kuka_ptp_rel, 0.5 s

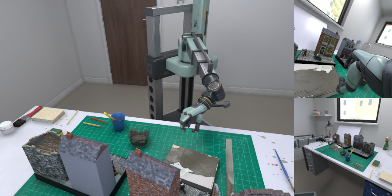R joints 30 84 110 110 -65 -54 94, 626 -505 856, 20 -47 -86, -9 -88 46, 22, tips 16 21 106, 16 73 108, 6 43 74, -10 40 66. Torso joints 535. Camera 1128 -962 1413, -77 41 -50, 50 87 -5

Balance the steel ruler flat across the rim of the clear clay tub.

PTP_REL {A1 -6.93, A2 0.01, A3 39.5, A4 39.5, A5 8.05, A6 -16.72, A7 23.15}
